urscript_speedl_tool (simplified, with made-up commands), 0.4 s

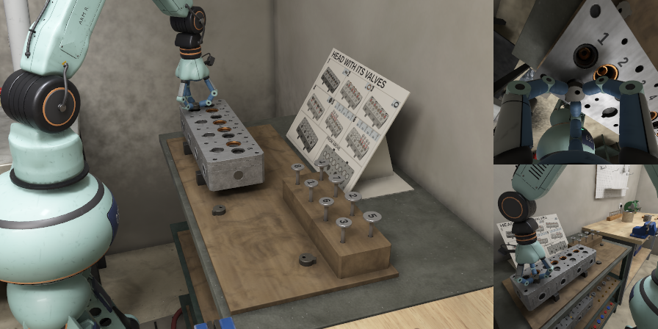R -171 547 1449, -1 100 0, 47 0 -88, 25, tips 0 -21 131, 17 10 131, -17 10 131. Base. Camera 681, -2 45 89, 100 4 0

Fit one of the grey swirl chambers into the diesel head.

speedl(in_tool([0.001, 0.000, 0.019, 0.00, 0.00, 0.00]), a=5)
rq_move(237)
set_thumb([0.000, 0.000, 0.000])
set_index([0.000, 0.000, 0.000])
set_middle([0.000, 0.000, 0.000])
set_base([0.000, 0.000, 0.000])
